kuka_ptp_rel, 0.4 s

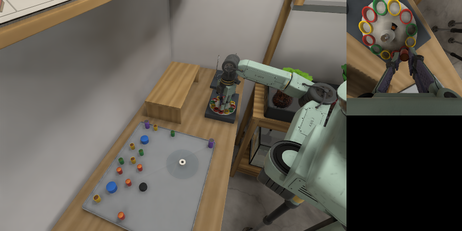R joints 92 105 -79 105 -73 97 126, 598 -285 101, -1 0 -100, -94 35 1, 20. Torso joints 617. Base. Camera 295 427 762, 49 -51 -71, -74 -67 -3

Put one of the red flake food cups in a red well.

PTP_REL {A1 0.55, A2 -1.37, A3 -1.41, A4 1.53, A5 -1.68, A6 -1.91, A7 0.42}
GRIP(15.3)
